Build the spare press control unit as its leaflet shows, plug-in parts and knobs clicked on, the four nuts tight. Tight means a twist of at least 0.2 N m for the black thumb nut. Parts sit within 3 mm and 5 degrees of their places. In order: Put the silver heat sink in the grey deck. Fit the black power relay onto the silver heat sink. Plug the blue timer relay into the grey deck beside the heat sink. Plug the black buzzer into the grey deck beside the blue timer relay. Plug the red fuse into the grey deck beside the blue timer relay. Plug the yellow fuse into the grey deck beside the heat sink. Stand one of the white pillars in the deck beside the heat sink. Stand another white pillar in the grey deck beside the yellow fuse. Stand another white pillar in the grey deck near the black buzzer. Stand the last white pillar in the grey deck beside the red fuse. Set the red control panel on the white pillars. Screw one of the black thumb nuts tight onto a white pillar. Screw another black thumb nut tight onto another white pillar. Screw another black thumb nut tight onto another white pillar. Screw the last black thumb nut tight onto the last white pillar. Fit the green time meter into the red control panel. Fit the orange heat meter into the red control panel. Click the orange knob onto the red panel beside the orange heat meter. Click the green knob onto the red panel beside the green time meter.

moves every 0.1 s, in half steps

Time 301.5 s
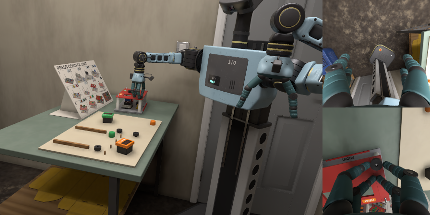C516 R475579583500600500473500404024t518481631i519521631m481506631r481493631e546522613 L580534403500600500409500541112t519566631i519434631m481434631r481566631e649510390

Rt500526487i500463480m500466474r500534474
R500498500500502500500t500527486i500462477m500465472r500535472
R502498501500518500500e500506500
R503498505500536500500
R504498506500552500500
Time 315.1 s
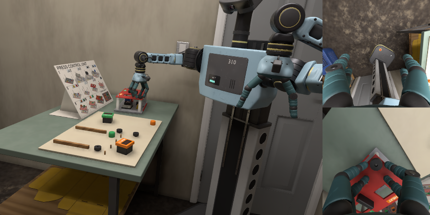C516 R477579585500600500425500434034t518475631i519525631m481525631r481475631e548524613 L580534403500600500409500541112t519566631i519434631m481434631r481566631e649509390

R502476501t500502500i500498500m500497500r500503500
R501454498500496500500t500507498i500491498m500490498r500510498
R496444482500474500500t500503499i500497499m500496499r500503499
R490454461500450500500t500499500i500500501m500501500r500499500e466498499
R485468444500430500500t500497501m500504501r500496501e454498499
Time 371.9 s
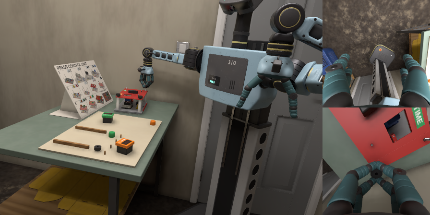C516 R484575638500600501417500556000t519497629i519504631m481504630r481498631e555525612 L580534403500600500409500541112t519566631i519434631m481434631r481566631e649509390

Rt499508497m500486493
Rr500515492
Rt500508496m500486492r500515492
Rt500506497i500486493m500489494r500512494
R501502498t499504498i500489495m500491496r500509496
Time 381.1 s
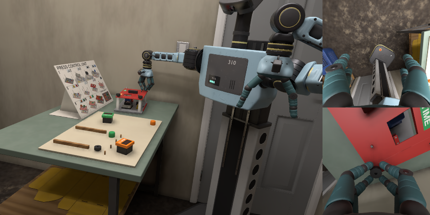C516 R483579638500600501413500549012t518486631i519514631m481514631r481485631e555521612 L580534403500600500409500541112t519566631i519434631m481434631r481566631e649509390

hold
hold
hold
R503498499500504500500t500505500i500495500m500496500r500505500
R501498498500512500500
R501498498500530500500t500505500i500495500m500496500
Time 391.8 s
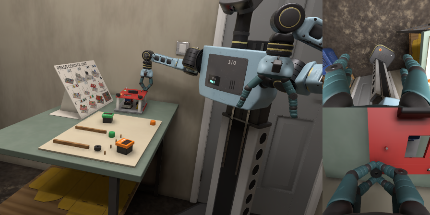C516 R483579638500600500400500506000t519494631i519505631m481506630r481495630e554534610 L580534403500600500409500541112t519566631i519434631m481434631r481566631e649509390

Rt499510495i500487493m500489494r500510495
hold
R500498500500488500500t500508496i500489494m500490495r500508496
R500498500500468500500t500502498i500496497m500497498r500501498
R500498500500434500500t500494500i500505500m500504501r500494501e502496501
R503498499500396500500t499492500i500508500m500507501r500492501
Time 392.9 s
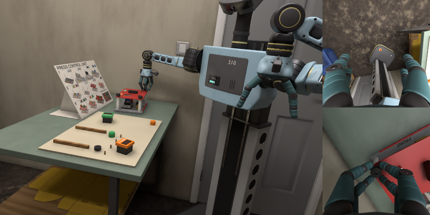C516 R483579638500600500456500410011t518486631i519514631m481514631r481486631e555530611 L580534403500600500409500541112t519566631i519434631m481434631r481566631e649509390

R500500500500352500500
R501500498500352500500e499490502
R503498499500352500500
R503498499500352500500e499490502
R503498499500352500500
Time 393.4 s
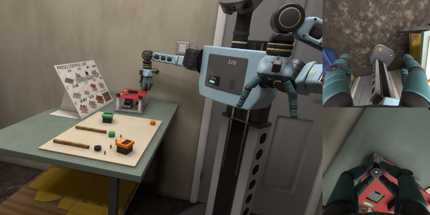C516 R483579638500600499551499414012t518486631i519514631m481514631r481486631e555527612 L580534403500600500409500541112t519566631i519434631m481434631r481566631e649509390

R502500501500352500500e502492501
R500500500500352500500
R500500500499352502500e502492501
R500498500499352502500
R503498499499352502500e502494501
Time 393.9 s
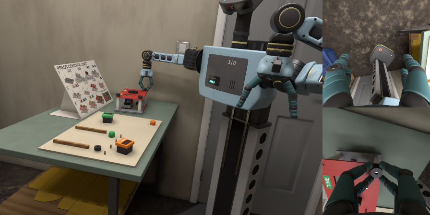C516 R483579638500600499599500516012t518486631i519514631m481514631r481486631e555524612 L580534403500600500409500541112t519566631i519434631m481434631r481566631e649510390

R503498499500352500500
R501500498500352500500e500498500
R500500500500352500500
R500500500499352502500e504496499
R502498501499352502500
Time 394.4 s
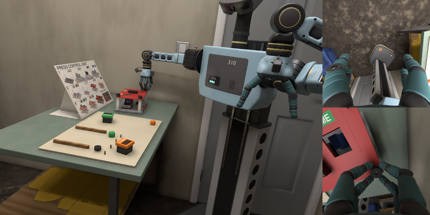C516 R483579638501600500532500595012t518486631i519514631m481514631r481486631e555523612 L580534403500600500409500541112t519566631i519434631m481434631r481566631e649510390

R502498501500352500500e500498500
R503498499500350500500
R501500498500350500500e500498500
R500500500500352500500
R500498500500378500500
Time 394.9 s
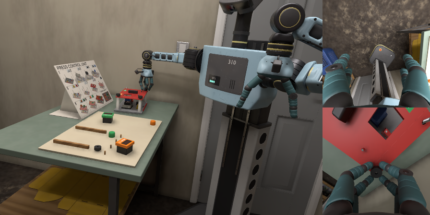C516 R483579638500600500430500572012t518486631i519514631m481514631r481486631e555522612 L580534403500600500409500541112t519566631i519434631m481434631r481566631e649509390

R500498500500424500500
hold
hold
hold
hold
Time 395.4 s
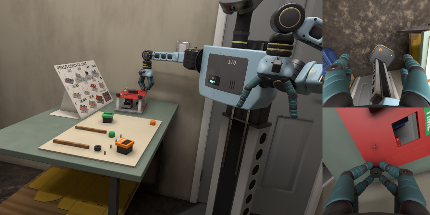C516 R483579638500600500411500545012t518486631i519514631m481514631r481486631e555520612 L580534403500600500409500541112t519566631i519434631m481434631r481566631e649509390

R501500498500504500500t500504500i500496500m500495500r500504500e500506500
R501500498500512500500e503508499
R503498499500530500500t500504500i500496500m500495500r500504500
R502498501500554500500t500504500i500496500m500495500r500504500
R502500501500588500500t500504500i500496500m500495500r500504500e500502500
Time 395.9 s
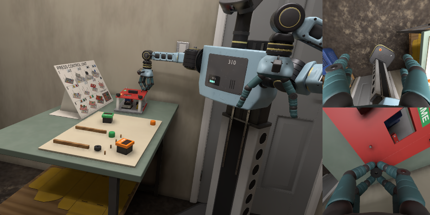C516 R483579638500600500418500558003t518491631i519509631m481509631r481491631e555521612 L580534403500600500409500541112t519566631i519434631m481434631r481566631e649509390

R500500500500618500500t500504500i500496500m500495500r500504500e503508499
R500498500500636500500t500501500i500499500m500499500r500501500
R500498500500644500500t500505498i500494497m500492496r500507497e498510499
R500500500500646500500t500509495i500487493m500485492r500514493
R501500498500648500500t500512494i500483491m500481489r500518490e498510499
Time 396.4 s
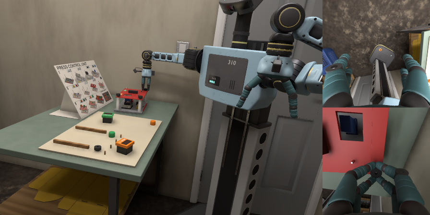C516 R483579638501600500510500600000t518494630i519505630m481506631r481494630e555523612 L580534403500600500409500541112t519566631i519434631m481434631r481566631e649509390

R503498499502648501500t500511494i500484491
R501498498502648501500t500511495m500481490r500517491e503510499
R501498498502648501500i500484492
R501498498500648500500e498512499
R500498500500646500500
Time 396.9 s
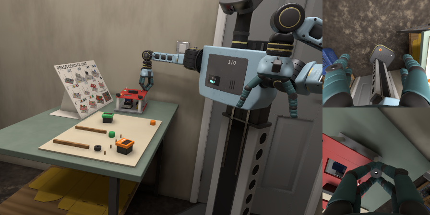C516 R483579638500600500593500537000t518494630i519505630m481506631r481495630e555524612 L580534403500600500409500541112t519566631i519434631m481434631r481566631e649509390

R500498500500646500500t500511494i500484491e498510499
R500498500500648500500
R500498500500648500500e501512498
R500498500500648500500
R500498500500648500500e501512498
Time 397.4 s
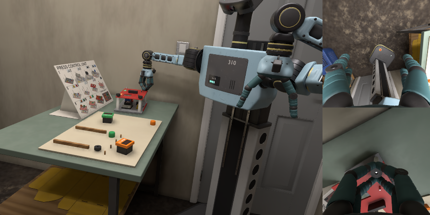C516 R483579638500600500583500445000t518494630i519504630m481506631r481495630e555526612 L580534403500600500409500541112t519566631i519434631m481434631r481566631e649509390

R501498498500648500500e501512498
R501498498500648500500t500510495i500487493m500483491r500513493
R501498498500648500500t500508497i500491496m500486493r500510495e499516497
R501498496500646500500t500509496i500490495m500485492r500512494
R501498498500648500500t500510496i500488494m500485492r500511494e497520497
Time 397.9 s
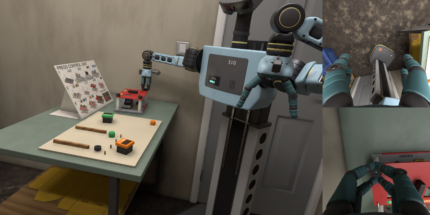C516 R483579638499600500480500402000t519493630i519502629m481507631r481498629e555529611 L580534403500600500409500541112t519566631i519434631m481434631r481566631e649509390

R500498500500648500500t500509496i500492495m500485492r500509495
R500498500498648499500t500509496i500493496m500485493r500508496e497516497
R502498501500648500500i500492496m500484492e497518497
R500498500500648500500t500512495i500490495m500481491r500510495
R500498500500640500500t500514494i500489494m500478489r500511494e495520496
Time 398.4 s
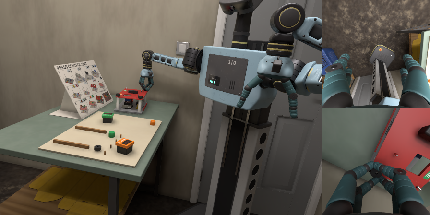C516 R483579638500600500404500472000t519491632i519501628m481509632r481500628e554532611 L580534403500600500409500541112t519566631i519434631m481434631r481566631e649510390

R500498500500600500500t500515493i500489494m500477488r500511494
R500498500500554500500i500488493
Rt500512494i500491495m500480489r500509495
Rt500515493i500490494m500477487r500510494
R500500500
hold
R500500500500498500500t500513494i500493496m500479489r500506496
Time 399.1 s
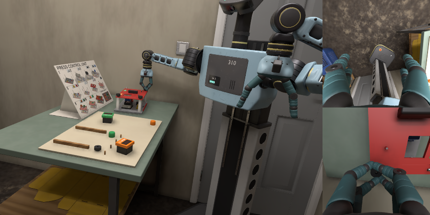C516 R483579638500600500400500505000t519490632i519499627m481510633r481502627e554534611 L580534403500600500409500541112t519566631i519434631m481434631r481566631e649510390

R500500500500494500500t500502497i500506501m500493495r500494501
R500500500500488500500t500490499i500521504m500509498r500479504
R500500500500480500500t500486499i500526504m500515498r500474504
R501500504500470500500i500529505r500472505
R499502510500460500500i500526503m500509500r500475503
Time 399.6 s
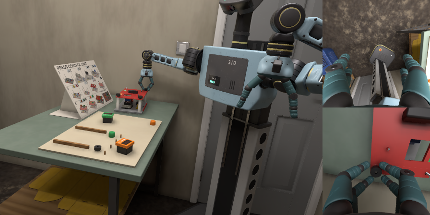C516 R483579638500600500400500493025t519477631i519519630m481521631r481482630e554533611 L580534403500600500409500541112t519566631i519434631m481434631r481566631e649510390

R498500512500460500500i500509501r500491501
R499500510500472500500i500500501r500499500
R497498508500476500500i500496500r500503500e494502500
R495498509500470500500
R492498512500462500500
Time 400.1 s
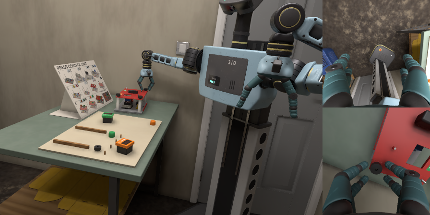C516 R482579640500600500405500470034t519475631i519526631m481525631r481474631e553532611 L580534403500600500409500541112t519566631i519434631m481434631r481566631e649510390

R490500511500460500500
R493500508500470500500
R497500503500482500500
R499498502
R500498500
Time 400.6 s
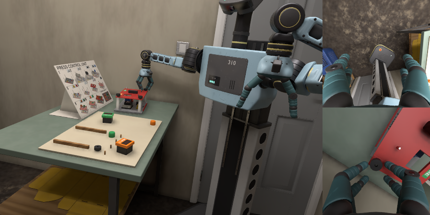C516 R481579642500600500413500451034t519475631i519526631m481525631r481474631e551531612 L580534403500600500409500541112t519566631i519434631m481434631r481566631e649510390

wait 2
Rt500505500i500495500m500496500r500504500
hold
Ri500495500m500496500r500504500
Rt500505500i500495500m500496500r500504500
Rt500499500i500495500m500496500r500504500
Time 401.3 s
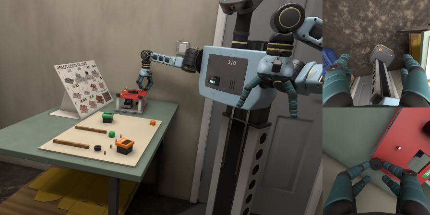C516 R481579642500600500413500451025t519480631i519521631m481521631r481479631e551531612 L580534403500600500409500541112t519566631i519434631m481434631r481566631e649510390

Ri500500499m500496500r500504500
Rm500496501r500504501
Rm500496501r500504501
Rm500495500r500505500
Ri500501501m500494500r500506500
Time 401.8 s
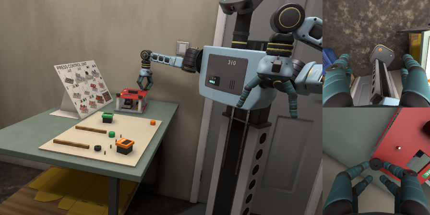C516 R481579642500600500413500451026t519478631i519521630m481515632r481485631e551531612 L580534403500600500409500541112t519566631i519434631m481434631r481566631e649510390

Rm500494500r500506500
Rm500494500r500506500
Rm500494500r500506500
Rm500494500r500506500
Rt500506498i500490497m500491496r500509496
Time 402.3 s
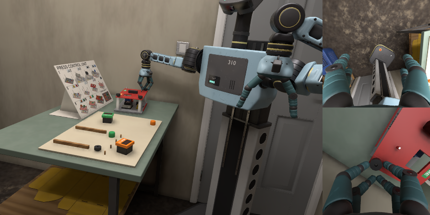C516 R481579642500600500413500451027t519478631i519522631m481507632r481493632e551531612 L580534403500600500409500541112t519566631i519434631m481434631r481566631e649510390

Rt500517494i500473489m500477486r500523486
Rt499500500i500498500m500497499r500503499
Rt500510497i500484494m500482491r500518491
Rt500520491i500469484m500469479r500531479
Rt500526486i500461475m500462468r500538469
R503498499500504500500t500525487m500462469
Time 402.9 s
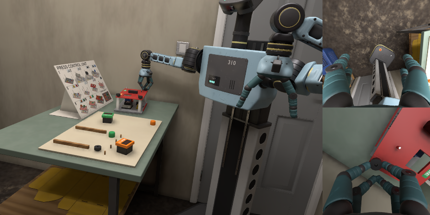C516 R481579642500600500413500451019t518482629i519518631m481504631r481495631e551531612 L580534403500600500409500541112t519566631i519434631m481434631r481566631e649510390

R504498499500518500500i500461476
R506498500502536501500
R510498501502552501500e505510497
R511498499500560500500e506516496
R511498497500562500500
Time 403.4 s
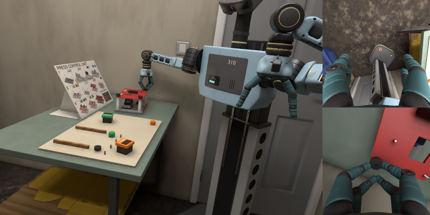C516 R482579643500600500402500479018t518483629i519517630m481504631r481495631e551532611 L580534403500600500409500541112t519566631i519434631m481434631r481566631e649509390

R512496496500558500500
R508496496500542500500
hold
R503498499
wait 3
Rt501524489i499462476
R503496499i499462476
Ri499462476
Ri498462476
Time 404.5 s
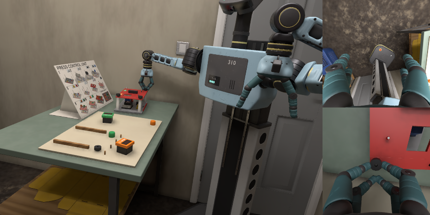C516 R483579643500600500400500501018t517483629i519517630m481504631r481495631e552533611 L580534403500600500409500541112t519566631i519434631m481434631r481566631e649509390

Ri498462476
Ri498462476
Ri498462476
Ri498462476
Rt501512495i499479490m500478487r500522487
Rt500501500i500500501m500499500r500499500
Rt500498500i500502500m500502500r500498500
Rt500496500i500504500m500504500r500496500
Rt500490500i500508499m500514499r500487499
Rt501490501i500509499m500518499r500483499
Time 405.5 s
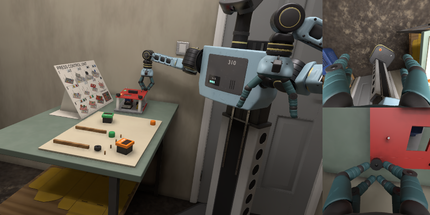C516 R483579642500600500400500501029t517478630i519522631m481510631r481489631e552533611 L580534403500600500409500541112t519566631i519434631m481434631r481566631e649509390

Rt501495501i500504500m500515500r500486500
Rt501502501i500499500
hold
hold
Rr500499500
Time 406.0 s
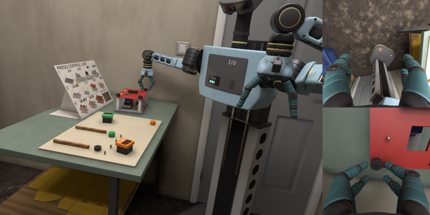C516 R483579642500600500400500502033t519475631i519525631m481524631r481475631e552533611 L580534403500600500409500541112t519566631i519434631m481434631r481566631e649509390

hold
hold
R496500499500478500500
R494500498500458500500
R492498497500454500500
R494498498500460500500
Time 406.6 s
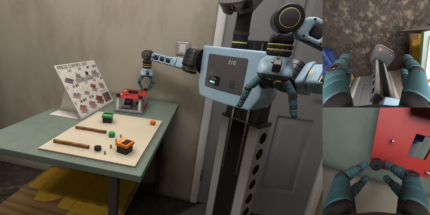C516 R482579642500600500402500481033t519475631i519525631m481524631r481475631e552532611 L580534403500600500409500541112t519566631i519434631m481434631r481566631e649509390

R494498498500458500500e494502500
R494500498500452500500
R495500496500460500500
hold
hold
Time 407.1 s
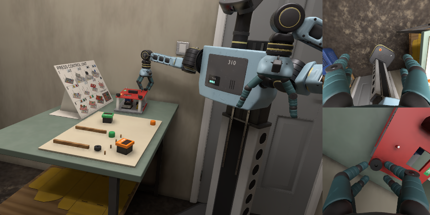C516 R481579642500600500410500457033t519475631i519525631m481524631r481475631e551531611 L580534403500600500409500541112t519566631i519434631m481434631r481566631e649509390

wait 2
Rt500504500i500496500m500495500r500505500
hold
Rt500504500i500496500m500495500r500505500
Rt500504500i500496500m500495500r500505500
Rt500504500i500496500m500495500r500505500
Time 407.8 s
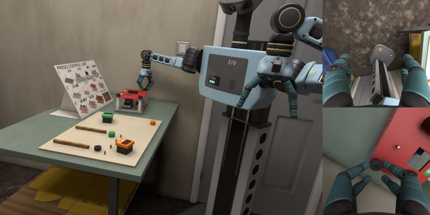C516 R481579642500600500410500457025t519479631i519521631m481519631r481481631e551531611 L580534403500600500409500541112t519566631i519434631m481434631r481566631e649509390

Rt500499500i500501500m500495500r500505500
Rm500495500r500505500
Rm500495500r500505500
Rm500495500r500505500
Rm500495500r500505500
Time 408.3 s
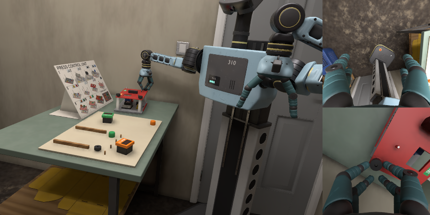C516 R481579642500600500410500457027t519478631i519522631m481512631r481488631e551531611 L580534403500600500409500541112t519566631i519434631m481434631r481566631e649509390

Rm500495500r500505500
Rm500495500r500505500
Rm500495500r500505500
Rt500506498i500491498m500492496r500508496
Rt500517494i500475490m500477486r500523486
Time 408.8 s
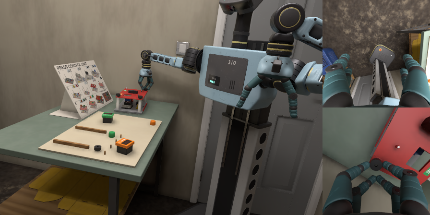C516 R481579642500600500410500457023t519480630i519520630m481506631r481494631e551531611 L580534403500600500409500541112t519566631i519434631m481434631r481566631e649509390

Rt500501500i500499500m500497499r500502499
Rt500510496i500485494m500483491r500517491
Rt500520492i500470485m500470480r500530480
Rt500526487i500462477m500462470r500538471
Rm500463470r500537471
R502498501500510500500
R506496502500526500500i500462477
R508496503500544500500
R510498501500556500500
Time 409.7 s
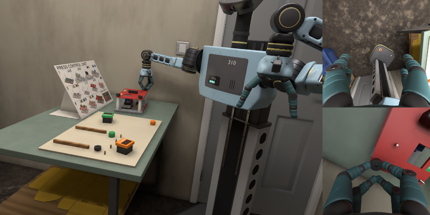C516 R482579642500600500405500468020t519482630i519518630m481505631r481495630e551531611 L580534403500600500409500541112t519566631i519434631m481434631r481566631e649509390

R510498501500562500500
R513496500500562500500e508512496
R511496499500550500500
R507498498500530500500
hold
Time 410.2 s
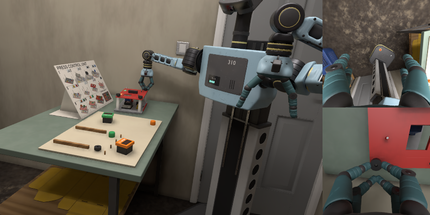C516 R483579642500600500400500506018t518483629i519517630m481505631r481495630e553533611 L580534403500600500409500541112t519566631i519434631m481434631r481566631e649509390

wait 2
Rt501518492i500471484m500470479r500529480
Rt500506498i500489496m500489495r500511495
Rt500499500i500501500m500501500r500499500
Rt500497500i500503500m500503500r500497500
R502498501t500495500i500504500m500505499r500495499
Rt501490501i500509500m500517500r500483500
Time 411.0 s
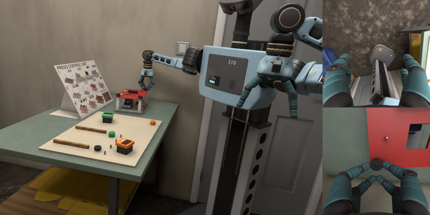C516 R484579642500600500400500507024t517480629i519520630m481507631r481492631e553533611 L580534403500600500409500541112t519566631i519434631m481434631r481566631e649509390

Rt501492501i500509500m500517500
Rt501498501i500503500r500487500
Rt501502501i500499501
Rr500497500
hold
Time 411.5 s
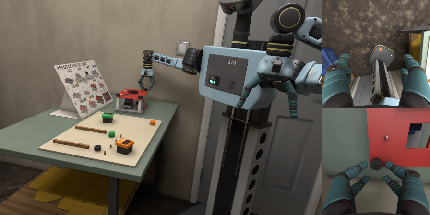C516 R484579642500600500400500508034t519475631i519525631m481525631r481475631e553533611 L580534403500600500409500541112t519566631i519434631m481434631r481566631e649509390

Ri500499500
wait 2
R496498499500478500500
R494498498500458500500
R492498497500446500500
R492500497500448500500
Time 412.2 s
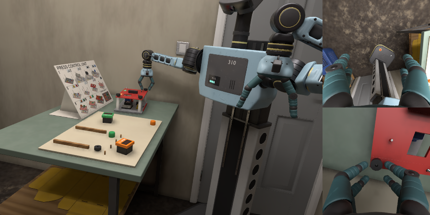C516 R483579642500600500401500485034t519475631i519525631m481525631r481475631e552532611 L580534403500600500409500541112t519566631i519434631m481434631r481566631e649509390

R492500497500446500500e491500501
R492500497500444500500e496496501
R494498498500458500500e494502500
hold
hold
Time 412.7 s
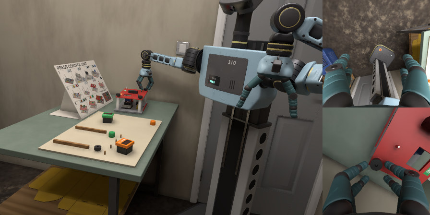C516 R481579642500600500410500457034t519475631i519525631m481525631r481475631e551531611 L580534403500600500409500541112t519566631i519434631m481434631r481566631e649509390

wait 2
Rt500505500i500495500m500495500r500505500
hold
Rt500505500i500495500m500495500r500505500
Rt500505500i500495500m500495500r500505500
Rt500501500i500495500m500495500r500505500
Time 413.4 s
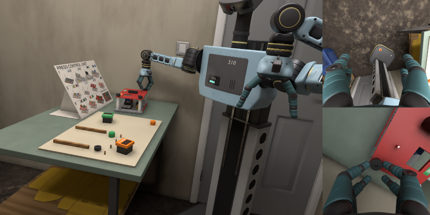C516 R481579642500600500410500457025t519480631i519521631m481519631r481481631e551532611 L580534403500600500409500541112t519566631i519434631m481434631r481566631e649509390

Ri500499500m500495500r500505500
Ri500500499m500495500r500505500
Rm500495500r500505500
Rm500495500r500505500
Rm500495500r500505500
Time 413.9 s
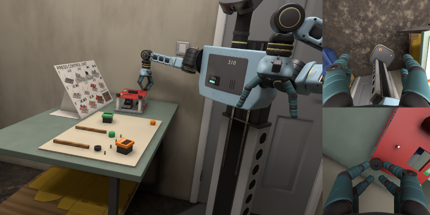C516 R481579642500600500410500457025t519480631i519521631m481512631r481488631e551532611 L580534403500600500409500541112t519566631i519434631m481434631r481566631e649509390

Rm500495500r500505500
Rm500495500r500505500
Rm500495500r500505500
Rt500506498i500492498m500493497r500507497
Rt500517493i500476490m500479487r500521487
Rt500526487i500463480m500467475r500532475
